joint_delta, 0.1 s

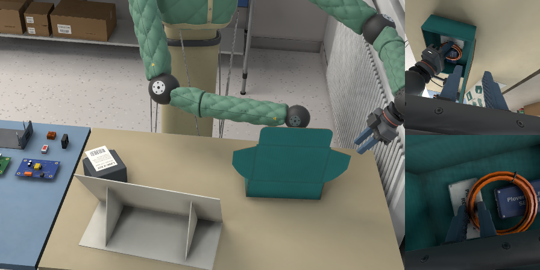R joints 43 -7 -66 72 17 -90 70, 754 307 887, 34 -3 -94, -10 -100 0, 18. L joints 57 53 -51 75 98 -92 -79, 864 470 1107, -8 -50 -87, 99 -10 -3, 34. Torso joints 887. Base. Camera 2065 -174 2147, -77 9 -63, 9 100 4

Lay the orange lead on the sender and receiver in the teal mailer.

R500500500500500500500516 B500500500
